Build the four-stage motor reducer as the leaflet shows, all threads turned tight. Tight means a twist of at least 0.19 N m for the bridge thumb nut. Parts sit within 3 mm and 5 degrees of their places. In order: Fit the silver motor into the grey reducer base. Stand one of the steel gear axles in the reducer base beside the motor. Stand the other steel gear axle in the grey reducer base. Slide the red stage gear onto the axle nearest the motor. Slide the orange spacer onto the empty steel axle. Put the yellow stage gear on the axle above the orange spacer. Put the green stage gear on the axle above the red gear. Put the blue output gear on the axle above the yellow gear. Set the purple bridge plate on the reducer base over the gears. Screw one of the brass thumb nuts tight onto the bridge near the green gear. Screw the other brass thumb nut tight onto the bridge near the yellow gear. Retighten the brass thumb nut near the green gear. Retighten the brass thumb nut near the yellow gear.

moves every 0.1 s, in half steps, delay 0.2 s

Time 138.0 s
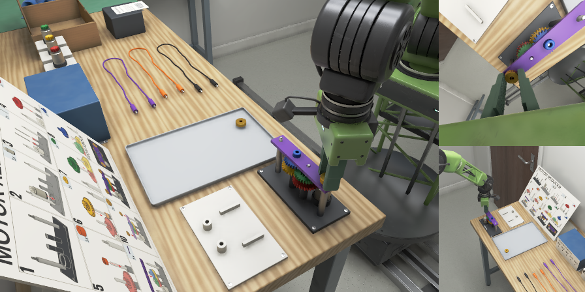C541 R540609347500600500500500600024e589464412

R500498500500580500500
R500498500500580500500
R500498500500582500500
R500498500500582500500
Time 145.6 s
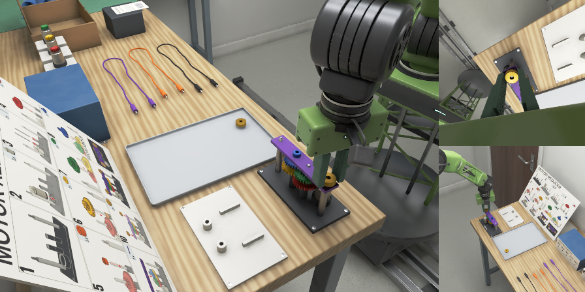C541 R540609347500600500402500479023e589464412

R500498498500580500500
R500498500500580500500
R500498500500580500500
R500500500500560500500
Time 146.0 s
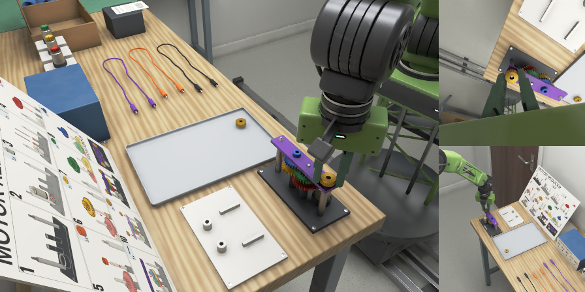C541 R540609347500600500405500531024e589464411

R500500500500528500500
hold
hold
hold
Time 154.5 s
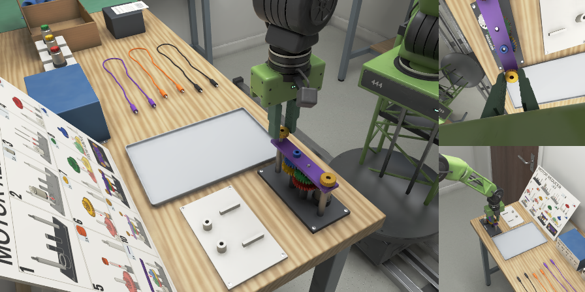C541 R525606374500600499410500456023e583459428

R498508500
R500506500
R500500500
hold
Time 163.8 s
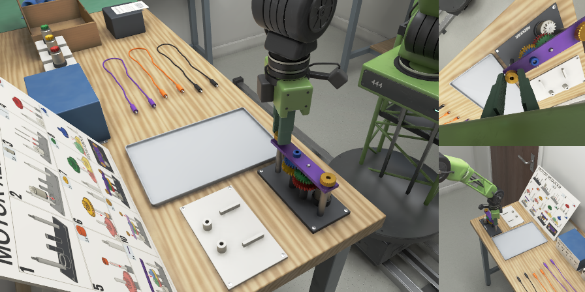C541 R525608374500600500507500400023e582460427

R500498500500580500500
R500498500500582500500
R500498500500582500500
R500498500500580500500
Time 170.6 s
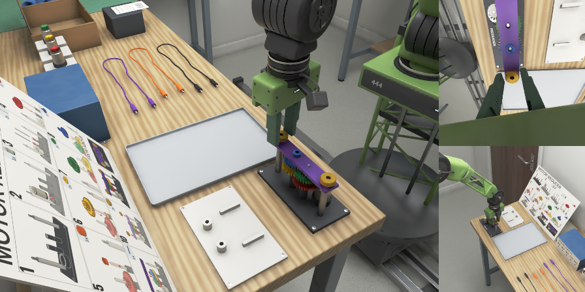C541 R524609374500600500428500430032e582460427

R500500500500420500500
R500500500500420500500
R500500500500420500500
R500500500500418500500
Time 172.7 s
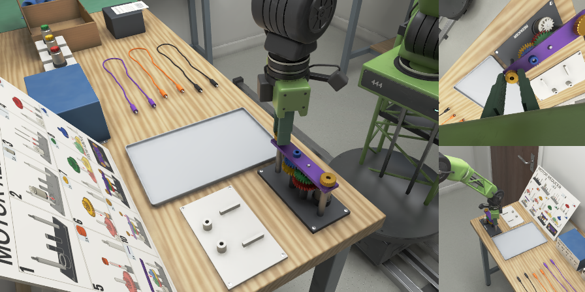C541 R525609374500600500500500400024e582460427

R500500500500580500500
R500500500500580500500
R500500500500582500500
R500500500498582500500
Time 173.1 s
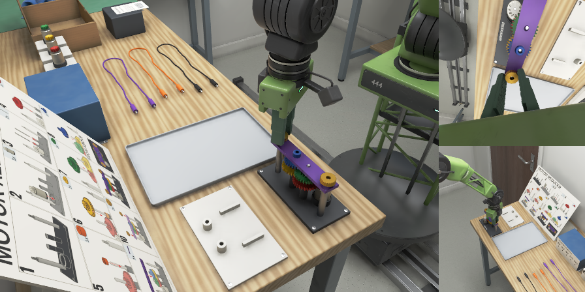C541 R525609374500600500443500418024e582460427

R500500500498580500500
R500500500500580500500
R500500500500582500500
R500500500500582500500
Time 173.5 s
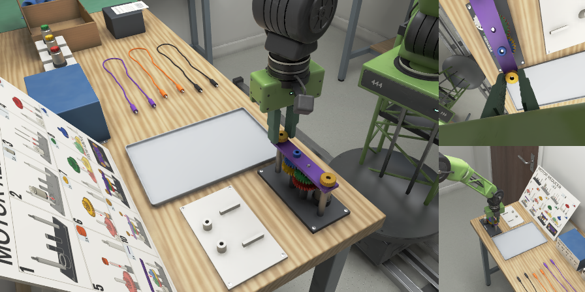C541 R524609374500600500406500466024e582460427

R500500500500580500500
R500500500500580500500
R500500500500582500500
R500500500500582500500
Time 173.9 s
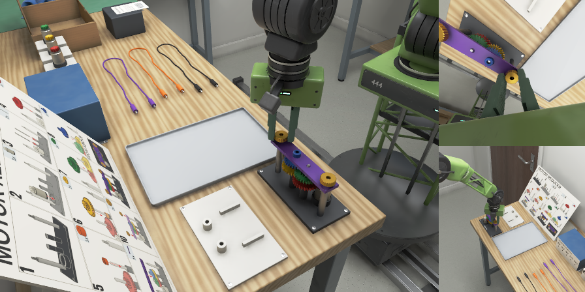C541 R524609374500600500402500520024e582460427

R500500500500580500500
R502500500500580500500
R502500500500582500500
R502500500500582500500
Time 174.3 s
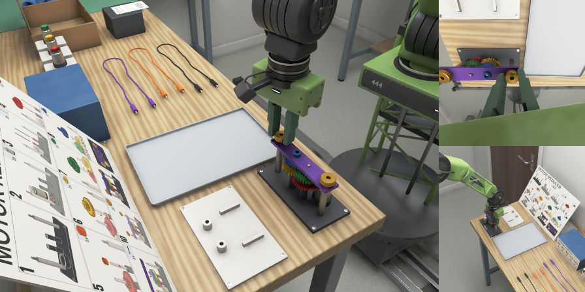C541 R524609374500600500437500577024e582460427

R500500500498580500500
R502500500498580500500
R502500500500582500500
R502500500500582500500
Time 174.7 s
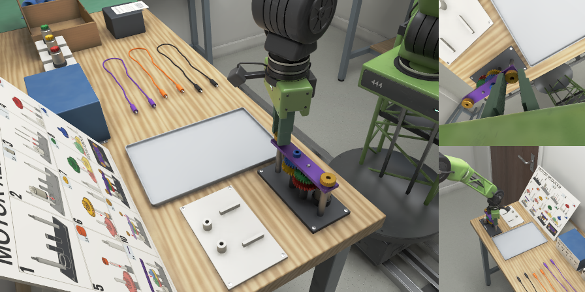C541 R524609374500600500493500600024e582460427

R502500500500580500500
R502500500500580500500
R502500500500582500500
R502500500498582500500
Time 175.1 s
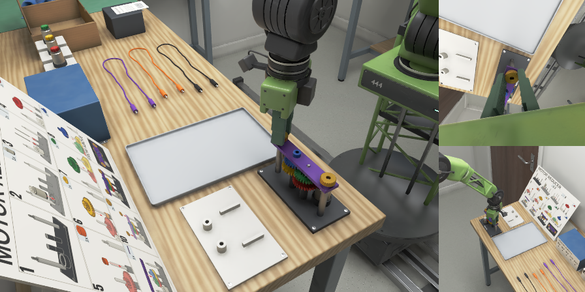C541 R524609374500600500552500585024e582460427

R502500500498580500500
R500500500500580500500
R500500500500582500500
R500500498500582500500
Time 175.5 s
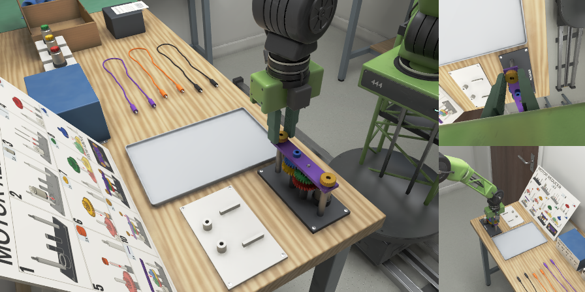C541 R524609374500600500592500540024e582460427

R502500498500580500500
R500500498500580500500
R500500500498576500510
R500500500498548500508
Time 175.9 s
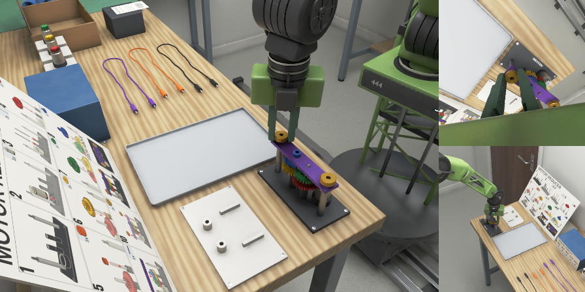C541 R524609374500600500598500480024e582460427

hold
hold
R500500500500494500500
R500500500500466500500
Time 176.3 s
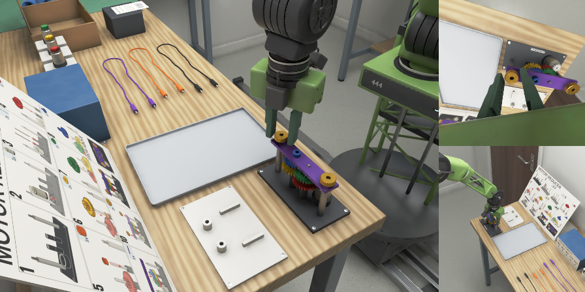C541 R525609374500600500584500446032e582460427

R500500500500436500500
R500500500500422500500
R500500500500418500500
R500500500500418500500
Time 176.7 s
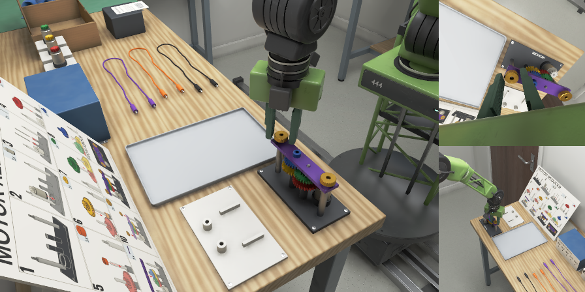C541 R525609374500600500595500468032e582460427

R500500500500420500500
R500500500500420500500
R500500500500420500500
R500500500500420500500
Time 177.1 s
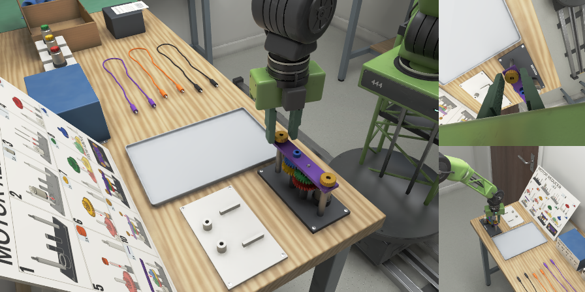C541 R525609374500600500596500529032e582460427

R500500500500418502500
R500500500500418502500
R500500500500420500500
R500500500502420500500
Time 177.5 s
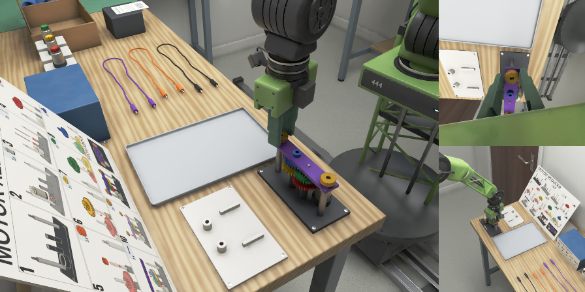C541 R524609374500600500561500579032e582460427

R500500500502420500500
R500500498500418500500
R500500500500418500500
R500500500500420500500
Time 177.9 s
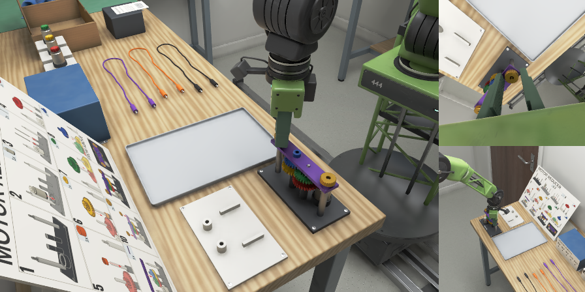C541 R525609374500600500513500599032e582460427

R500500500500420500500
R500500500500420500500
R500500500500420500500
R500500500500418500500
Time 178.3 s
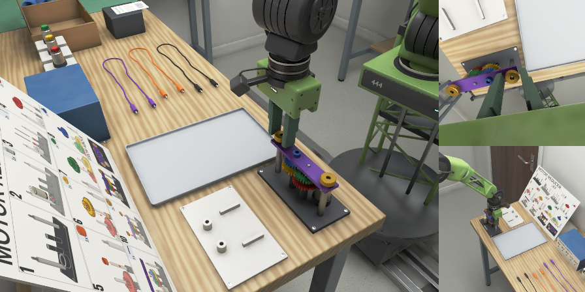C541 R524609374500600500446500584032e582460427

R500500500500418500500
R500500500500420500500
R500500500500420500500
R500500500500420500500
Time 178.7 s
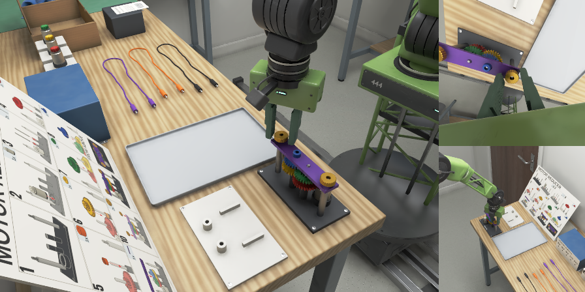C541 R524609374500600500411500545032e582460427

R500500500500420500500
R500500500500418500500
R500500500500418500500
R500500500500420502500
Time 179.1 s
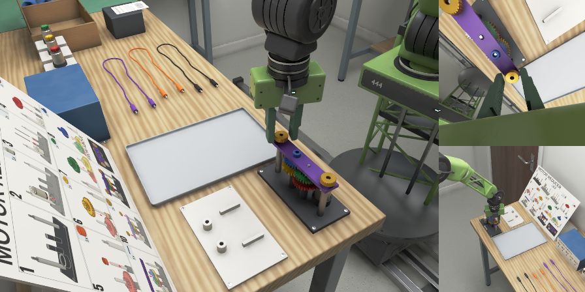C541 R524609374500600500402500478032e581460427

R500502500500420502500
R500498500500420500500
R500498500500420500500
R500500500500418500500
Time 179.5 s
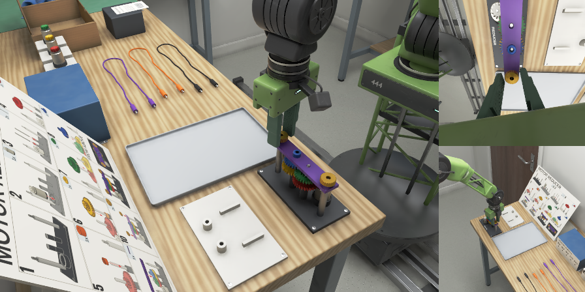C541 R525609374500600500433499426032e582460427

R500500500500418500500
R500502500500420500500
R500500500500420500500
R500500500500420502500
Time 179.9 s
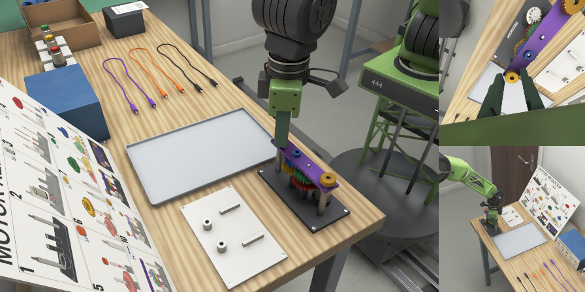C541 R524609374500600500488500401032e582460427

R500500500500438502500
R500500500500470500500
R500500500
hold
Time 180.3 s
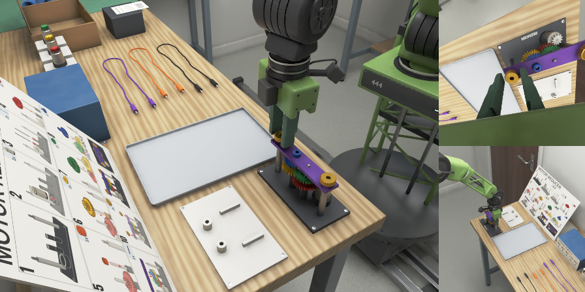C541 R525609374499600500543500410032e582460427

hold
R500500500500500500468
hold
hold
hold
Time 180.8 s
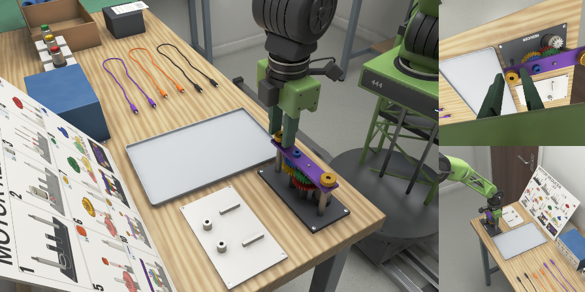C541 R525609374500600500546500411029e582460427

R500500500500518500500
R500498500500550500500
R500498500500574500500
R500498500500580500500
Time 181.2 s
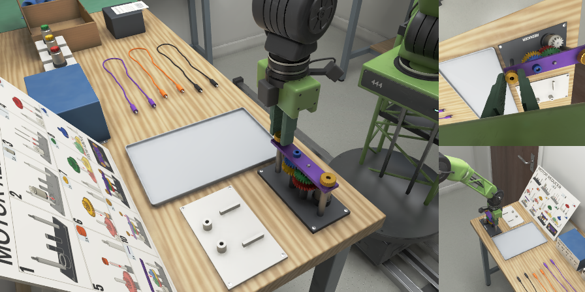C541 R525609374500600500541500409023e582460427

R500498500500580500500
R500498500500582500500
R500498500500582500500
R500498500500580500500
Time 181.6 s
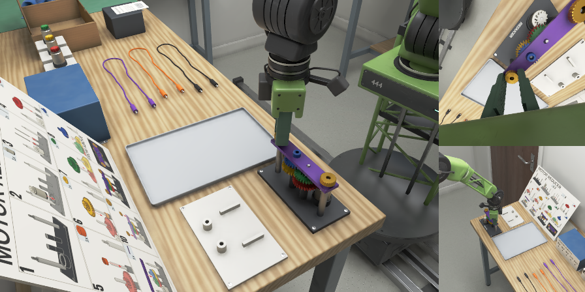C541 R525609374500600500484500401023e582460427

R500498500500580500500
R500498500500582500500
R500498500500582500500
R500498500500580500500
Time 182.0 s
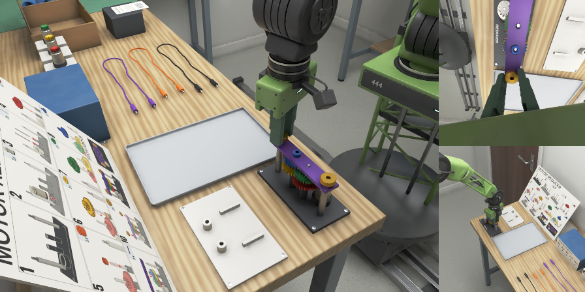C541 R524609374500600500430500428023e582460426

R500498500500580500500
R500498500500580500500
R500498500498580500500
R500498500498582500500
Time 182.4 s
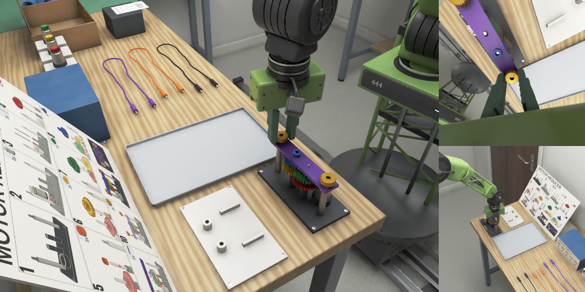C541 R524609374500600500402500482023e582460426

R500498500500582500500
R502498500500580500500
R502498500500580500500
R502498500500582500500
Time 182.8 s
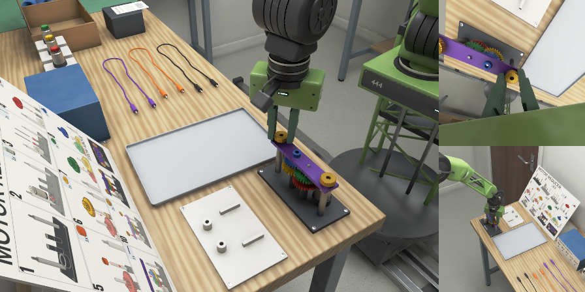C541 R524609374500600500409500542023e582460426

R502498500500582498500
R502498500500580498500
R502498500500580500500
R502498500500580500500
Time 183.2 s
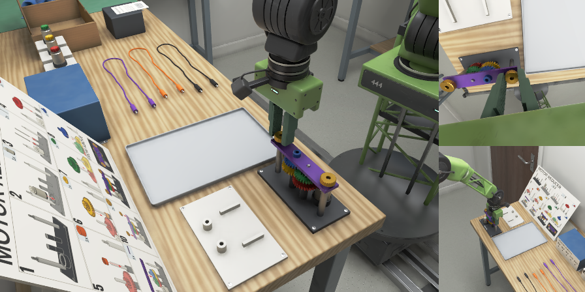C541 R524609374500600500444500583023e582460426

R502498500500580500500
R502498500500582500500
R502498500500582500500
R502498500498580500500
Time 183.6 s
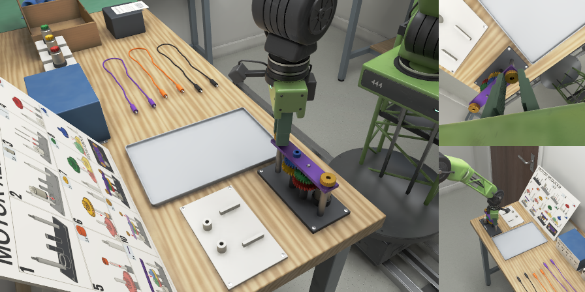C541 R524609374500600500508500600023e582460426

R502498500498580500500
R502498500500582500500
R502498500500582500500
R502498500500580500500
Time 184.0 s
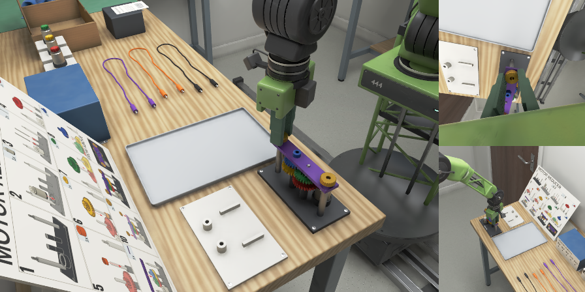C541 R524609374500600500564500577023e582460427

R502498500500580500500
R502498500500580500500
R502500500500580500500
R500500500498582500500
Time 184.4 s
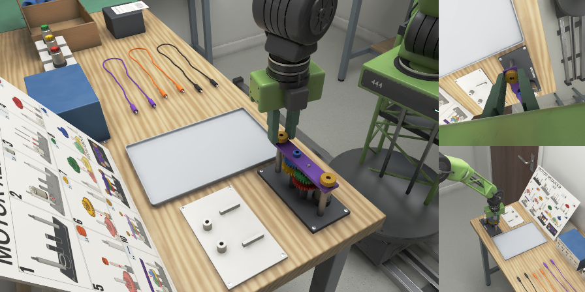C541 R524609374500600500597500525023e582460426

R500500500498582500500
R500500500500574500510
R502500500500546500509
hold
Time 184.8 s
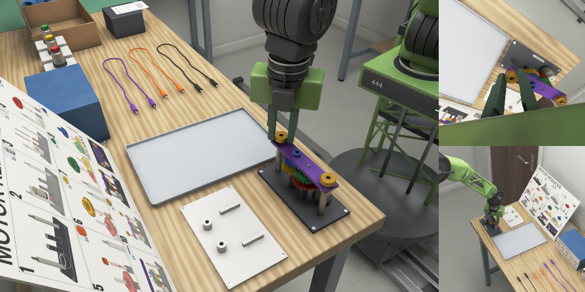C541 R524609374500600500594500465023e582460427

R500498500500502500500
R500500500500494500500
R500500500500466500500
R500500500500436500500
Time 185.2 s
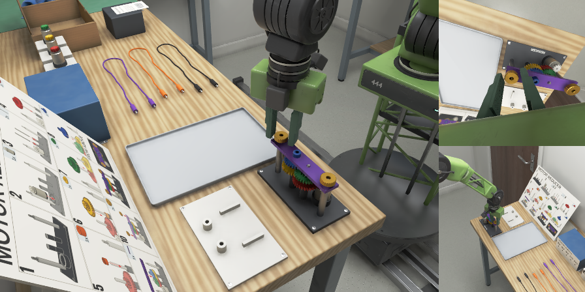C541 R525609374500600500584500446033e582460427

R500500500500420500500
R500500500500418500500
R500500500502418500500
R500500500502418500500
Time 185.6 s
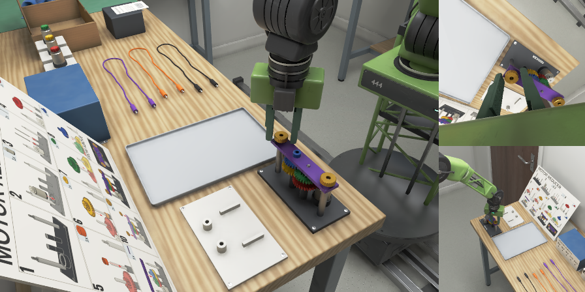C541 R525609374500600500599500484033e582460427

R500500498500418500500
R500500500500418500500
R500500500500420500500
R500500500500420500500
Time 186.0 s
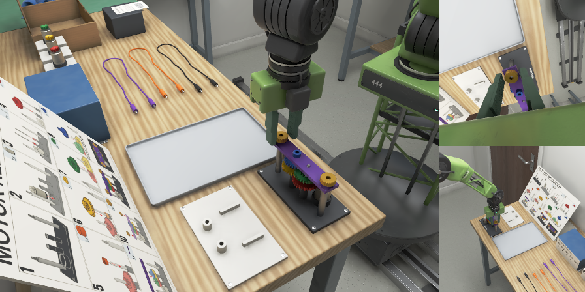C541 R525609374500600500589500545033e582460426

R500500500500418500500
R500500500500418500500
R500500500500418500500
R500500500500418500500
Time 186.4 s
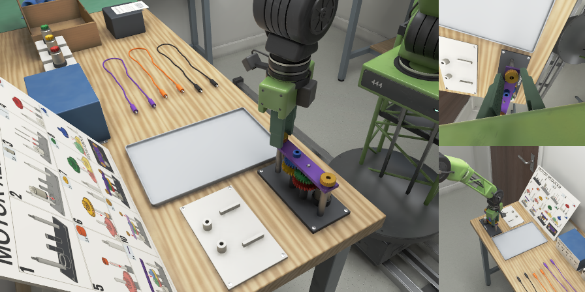C541 R525609374500600500547500588033e582460426

R500500500500418500500
R500500500500420500500
R500500500502420500500
R500500500502418500500
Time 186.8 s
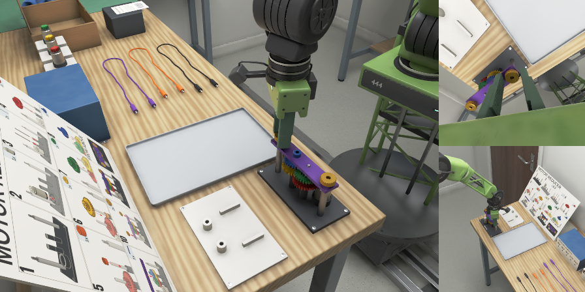C541 R525609374500600500487500599033e582460427

R500500500500418500500
R500500500500418500500
R500500500500418500500
R500500500500418500500
